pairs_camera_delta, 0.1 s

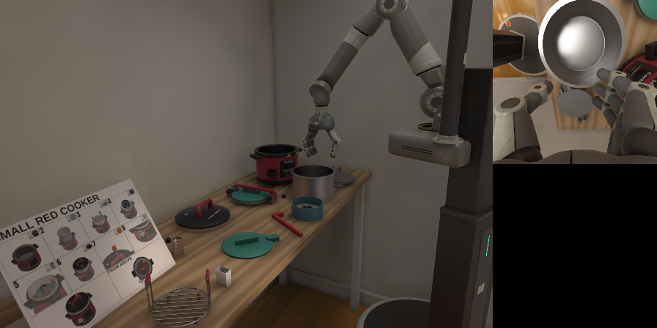R 335 -54 1605, 6 96 28, -79 -13 60, 77, tips 0 -53 176, 30 47 178, 0 47 178, -30 47 178. Base. Camera 607, -5 -96 -28

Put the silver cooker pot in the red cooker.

position x=-30 y=+33 z=-20 rotation rx=+0.2 ry=+1.9 rz=+1.1 grip=-7 thumb thumb_x=+0 thumb_y=+8 thumb_z=-1 index index_x=+0 index_y=-4 index_z=+0 middle middle_x=+0 middle_y=-4 middle_z=+0 ring ring_x=+0 ring_y=-4 ring_z=+0
